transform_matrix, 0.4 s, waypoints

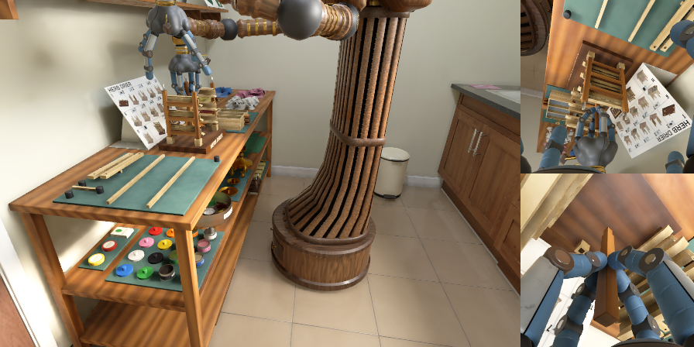R 696 105 1012, -1 0 -100, 23 97 -1, 10, tips 0 -13 178, 13 0 178, 0 16 178, -16 0 178. L 674 407 1181, 5 -25 -97, 57 81 -18, 180, tips 0 100 179, 146 0 157, 0 -99 179, -145 0 158. Base. Camera 427 1475 1302, -3 -90 -44, -100 4 0
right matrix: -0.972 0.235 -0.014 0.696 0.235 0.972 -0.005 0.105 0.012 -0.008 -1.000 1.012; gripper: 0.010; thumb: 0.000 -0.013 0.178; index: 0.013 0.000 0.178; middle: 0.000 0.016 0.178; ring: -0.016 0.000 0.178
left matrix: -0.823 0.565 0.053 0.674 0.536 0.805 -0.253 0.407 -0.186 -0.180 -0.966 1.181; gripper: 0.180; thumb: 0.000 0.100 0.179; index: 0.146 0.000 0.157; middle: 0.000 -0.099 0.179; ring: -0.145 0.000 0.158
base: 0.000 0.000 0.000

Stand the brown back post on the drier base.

right matrix: -0.972 0.235 -0.003 0.765 0.235 0.972 -0.002 0.086 0.003 -0.002 -1.000 1.001; gripper: 0.000; thumb: 0.000 0.000 0.170; index: -0.007 0.000 0.165; middle: 0.000 -0.004 0.166; ring: 0.004 0.000 0.166
left middle: 0.000 -0.100 0.179; ring: -0.146 0.000 0.158
